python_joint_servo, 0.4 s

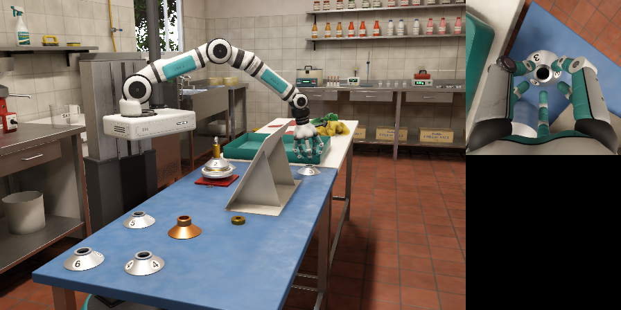R joints -55 61 67 0 39 144, 485 598 83, 13 19 -97, 2 -98 -19, 54, tips 0 -35 147, 34 -11 147, 21 29 146, -20 28 147, -34 -11 147. Torso joints 738. Base. Camera 1499 -992 543, -66 71 -24, 73 68 -2
arm.servo_j([-0.952, 1.060, 1.161, 0.004, 0.685, 2.513])
arm.gripper.move(0.054)
arm.move_thumb(0.000, -0.035, 0.147)
arm.move_index(0.034, -0.011, 0.147)
arm.move_middle(0.021, 0.029, 0.146)
arm.move_ring(-0.020, 0.028, 0.147)
arm.move_little(-0.034, -0.011, 0.147)
torso.move(0.738)
base.move(0.000, 0.000, 0.000)

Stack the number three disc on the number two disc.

arm.servo_j([-0.952, 1.316, 0.739, 0.002, 1.071, 2.516])
arm.move_little(-0.034, -0.012, 0.147)
